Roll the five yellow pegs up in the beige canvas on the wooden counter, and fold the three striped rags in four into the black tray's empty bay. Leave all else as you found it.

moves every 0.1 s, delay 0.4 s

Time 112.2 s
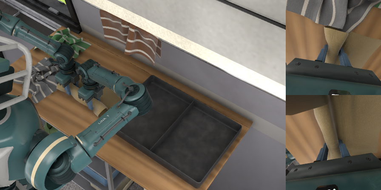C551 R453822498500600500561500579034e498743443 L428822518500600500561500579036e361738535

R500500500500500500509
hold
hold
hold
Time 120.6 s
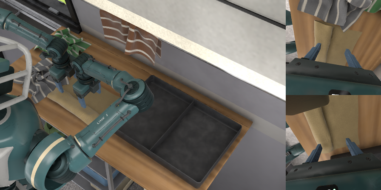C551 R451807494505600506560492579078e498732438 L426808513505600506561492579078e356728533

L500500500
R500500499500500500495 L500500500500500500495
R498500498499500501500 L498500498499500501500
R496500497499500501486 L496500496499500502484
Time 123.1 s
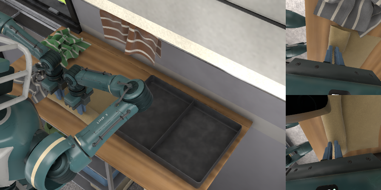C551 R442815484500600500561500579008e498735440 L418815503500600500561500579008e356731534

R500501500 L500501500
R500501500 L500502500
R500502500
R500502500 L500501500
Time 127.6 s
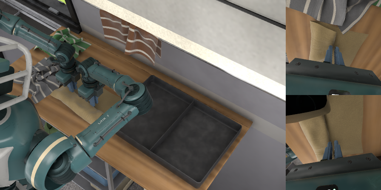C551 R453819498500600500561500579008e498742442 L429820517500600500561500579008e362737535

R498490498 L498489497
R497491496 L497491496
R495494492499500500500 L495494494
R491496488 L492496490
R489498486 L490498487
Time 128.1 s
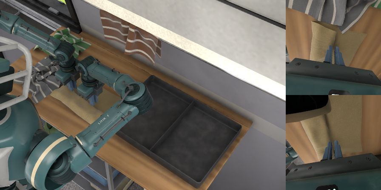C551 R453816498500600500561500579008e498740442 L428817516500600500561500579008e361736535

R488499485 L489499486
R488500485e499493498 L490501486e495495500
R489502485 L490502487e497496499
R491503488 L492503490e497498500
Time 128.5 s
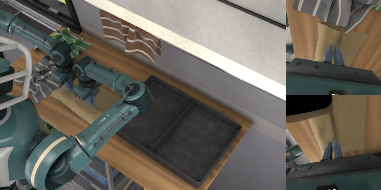C551 R450814494500600499561500579008e498739441 L426815513500600500561500579008e359734534

R494504492 L495504493e500501500
R497507496 L497507496e501503501
R498510498 L498510498e502504501
R499507499 L500507499
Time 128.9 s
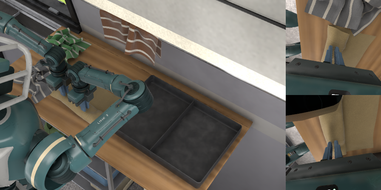C551 R445814488500600500561500579008e498736440 L422815508500600500561500579008e357733534

R500503500
L500500500
hold
hold
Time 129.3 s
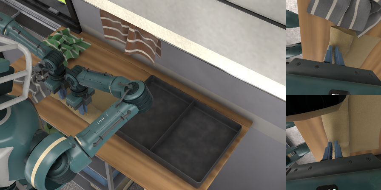C551 R443817485500600499561500579008e498737441 L420818506500600500561500579008e357733534

L500501500
R500501500
R500502500 L500502500
R500502500 L500502500
R500502500 L500502500
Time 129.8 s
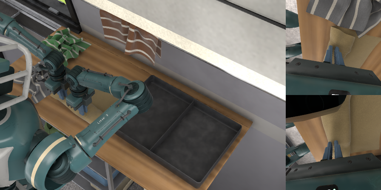C551 R443818485500600499561501579008e498738441 L420818505500600500561500579008e358734534

R500502500 L500502500
R500502500 L500502500
R500502500 L500502500
R500502500 L500502500
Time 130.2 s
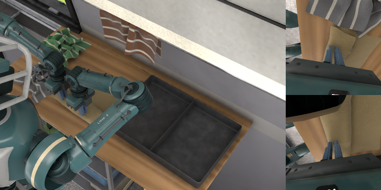C551 R443818485500600499561501579008e498738441 L420819506500600500561500579008e358734535

hold
hold
hold
R500501500 L500501500
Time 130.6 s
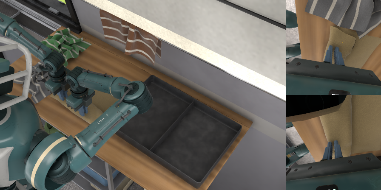C551 R443819485500600499561501579008e498739441 L420820506500600500561500579008e358735535

hold
L500502500
R500502500
R502502502 L502502502
R504502505 L504502505
R505502506 L504502506
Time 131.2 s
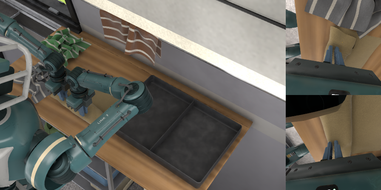C551 R443819485500600499561500579008e498739441 L420820506500600500561500579008e358735535

R505502507 L504502506
R506502507500500500497 L504502506
R506502507 L504502506
R505502506 L505502507
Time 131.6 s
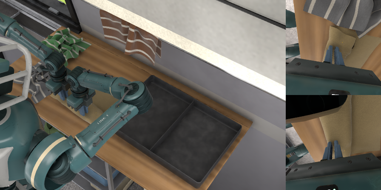C551 R444819486500600499561500579008e498739442 L421820506500600500561500579008e358735535

R505501506501500500508 L505502507
R505501507 L504502506
R505502507 L504501506
R505502507 L504502506
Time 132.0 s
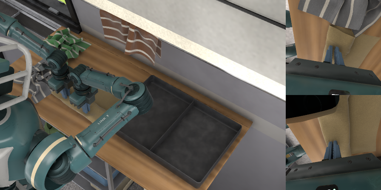C551 R446819489500600499561501579001e498740442 L423820509500600500561500579008e359736535

R505502507 L504502507
R505502506 L504502507
R505502506 L504502506
R505502507 L504502506
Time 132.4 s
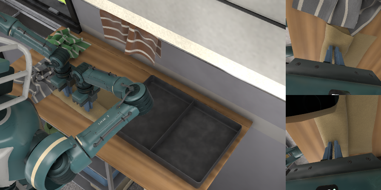C551 R448819492500600500561500579008e499741442 L425820511500600500561500579008e360736535

R505503507 L504502506
R505502507 L505502507
R505502506 L505502506
R505502506 L504502506
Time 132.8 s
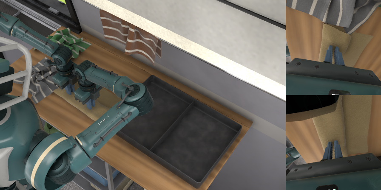C551 R450819494500600500561500579008e499741442 L427820514500600500561500579008e360737535

R505502506 L504502507
R505502506 L505502507
R505502507 L505502507
R505503507 L504502506
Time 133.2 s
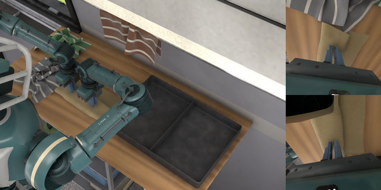C551 R452819497500600500561500579008e498742442 L428820516500600500561500579008e361738535

R505503506 L504503506
R503502504 L503503504499499500500
L501502502499500500497
L500501501500500500500
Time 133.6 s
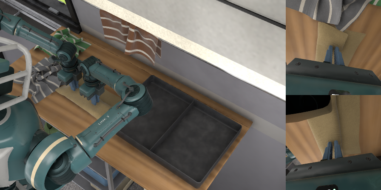C551 R454819500500600500561500579008e498743443 L431820519500600500561500579008e362738535

L500501500500500500505
hold
hold
L500501500500500500497
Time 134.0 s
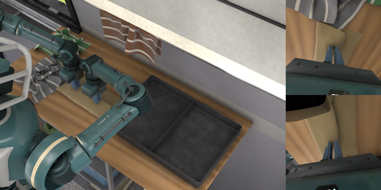C551 R456819502500600500561500579008e498744443 L432820521500600500561500579004e363739535

hold
hold
L500502500499500500507
hold
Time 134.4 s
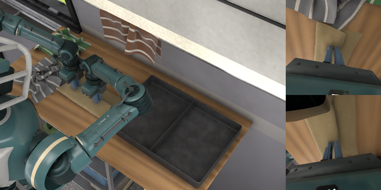C551 R456819502500600500561500579008e498744443 L432820521500600500561500579009e363739535

R499502499 L499501500
R497502497 L497502498
R496502495 L496502495
R495502494 L495502494
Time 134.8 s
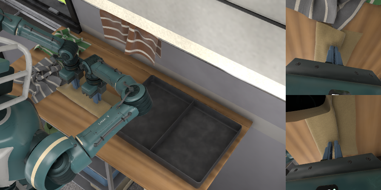C551 R456819502500600500561500579008e498744443 L432820521500600500561500579003e363739535

R495502493 L495502494
R495502493 L495502494
R495502494 L495503493
R495502494 L495503494
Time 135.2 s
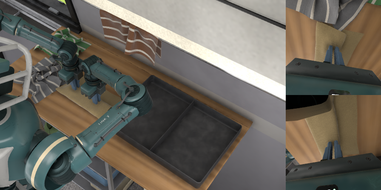C551 R455819501500600500561500579008e498743443 L431820520501600500561500579008e362739535

R495501494 L495502494
R495502493 L495501494
R496502493 L496501494
R496501494 L496501494
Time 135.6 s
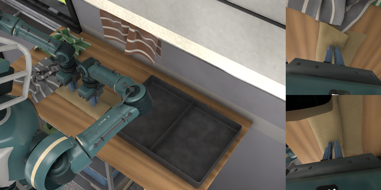C551 R453819498500600500561500580008e499743442 L429820517501600500561500579008e361738535

R496501494 L496501495
R495502493 L495501495
R495502493 L495501494
R495501494 L495502494
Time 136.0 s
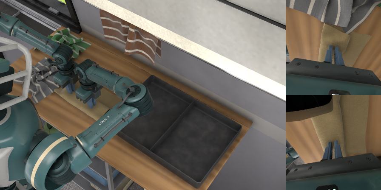C551 R451819495500600500561500579008e499742442 L427820515500600500561500579008e360738535

R495501494 L496502495
R495501494 L496502495
R496501494 L495502494
R496501494 L495502494
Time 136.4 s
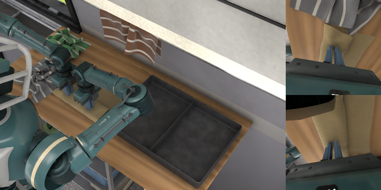C551 R449819492500600500561500579008e499742441 L425820512500600499561500579008e359738536

R495502494 L496502494
R495502494 L496501494
R495502493 L495501494
R496502493 L495502495
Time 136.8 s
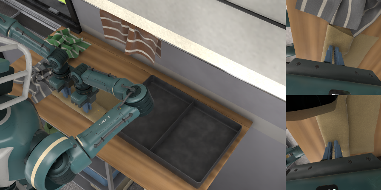C551 R447819490500600500561500579008e499742441 L423820509500600500561500579008e358738536

R496502494 L496502495
R496501494 L496501495
R496501494 L496501495
R497501497 L497501497
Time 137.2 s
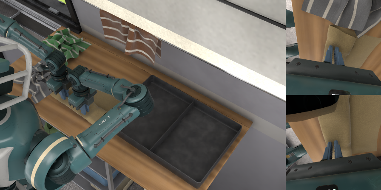C551 R445819487500600500561500579008e499742441 L421820507500600500561500579008e357737536

hold
hold
hold
R500499500e499497501 L500499500e502497500
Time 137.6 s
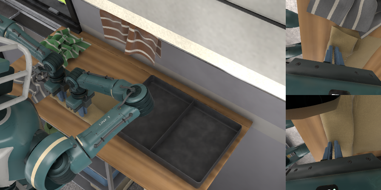C551 R443819484500600500561500579008e499741441 L419820504500600500561500579008e357737536

R500492500e499490501 L500492500e502490500
R500483500e499482501 L500483500e501482500
R500476500500500500500e500477500 L500476500e500477500
R500475500e500476500 L500475500e500476500
